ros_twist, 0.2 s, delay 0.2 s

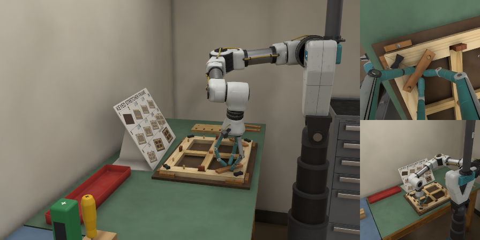R 319 184 50, 11 -15 -98, 71 -68 18, 18, tips 0 -19 199, 9 10 197, -10 10 197. Base. Camera 163 1333 556, 28 -92 -27, -96 -28 -2

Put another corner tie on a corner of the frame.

twist: {linear: {x: 0.000, y: 0.000, z: 0.000}, angular: {x: 0.00, y: 0.00, z: 0.00}}
gripper: {position: 0.025}
thumb: {thumb_x: 0.000, thumb_y: -0.010, thumb_z: 0.001}
index: {index_x: 0.012, index_y: 0.006, index_z: 0.003}
middle: {middle_x: -0.009, middle_y: 0.004, middle_z: -0.001}
cmd_vel: {linear: {x: 0.000, y: 0.000}, angular: {z: 0.00}}
